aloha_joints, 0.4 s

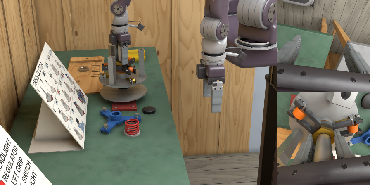R joints 9 37 35 81 0 27 -32, 469 -254 175, 0 0 -100, -39 92 0, 44. L joints 40 10 29 135 -1 7 -39, 230 330 250, 0 0 -100, 0 100 0, 94. Torso joints 837. Base. Camera 538 1544 856, -7 -90 -42, -100 9 -3
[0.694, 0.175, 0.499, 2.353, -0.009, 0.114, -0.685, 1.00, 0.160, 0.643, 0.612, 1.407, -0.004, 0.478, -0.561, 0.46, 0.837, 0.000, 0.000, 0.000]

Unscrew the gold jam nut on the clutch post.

[0.694, 0.174, 0.500, 2.354, -0.009, 0.113, -0.685, 1.00, 0.162, 0.645, 0.610, 1.404, -0.002, 0.491, -1.520, 0.36, 0.837, 0.000, 0.000, 0.000]
